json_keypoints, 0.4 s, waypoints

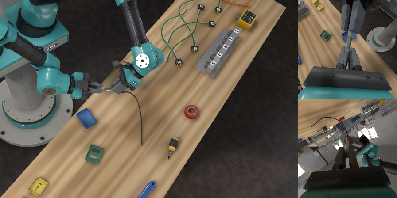R 580 91 183, 53 79 -31, -71 61 34, 11. L 615 152 174, -14 -72 -68, -84 45 -31, 11. Camera 1124 -345 1451, -27 39 -88, 64 76 14
{"right": {"points": [516.5, -3.3, 221.0, 590.8, 81.9, 178.0, 568.5, 101.1, 188.7]}, "left": {"points": [631.5, 238.7, 255.3, 602.3, 158.8, 169.3, 627.9, 145.1, 178.7]}}

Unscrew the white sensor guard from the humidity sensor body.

{"right": {"points": [515.7, -3.7, 221.2, 590.0, 86.4, 190.2, 567.4, 96.6, 178.1]}, "left": {"points": [631.7, 238.6, 255.5, 606.7, 156.7, 170.9, 623.4, 147.6, 177.1]}}
